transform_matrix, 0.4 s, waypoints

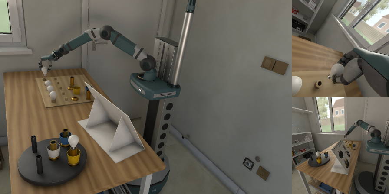R 650 -497 142, 16 -14 -98, 74 -64 22, 36, tips 15 20 124, 21 72 126, 4 71 125. Base. Camera 869 1206 796, -51 -74 -44, -85 50 14
matrix: 0.656 0.738 0.159 0.650 0.755 -0.639 -0.145 -0.497 -0.005 0.215 -0.977 0.142; gripper: 0.036; thumb: 0.015 0.020 0.124; index: 0.021 0.072 0.126; middle: 0.004 0.071 0.125
base: 0.000 0.000 0.000

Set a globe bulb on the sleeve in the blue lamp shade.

matrix: 0.525 0.833 0.172 0.656 0.851 -0.513 -0.113 -0.351 -0.006 0.206 -0.979 0.171; gripper: 0.022; thumb: 0.016 0.032 0.122; index: 0.020 0.063 0.124; middle: 0.004 0.067 0.124
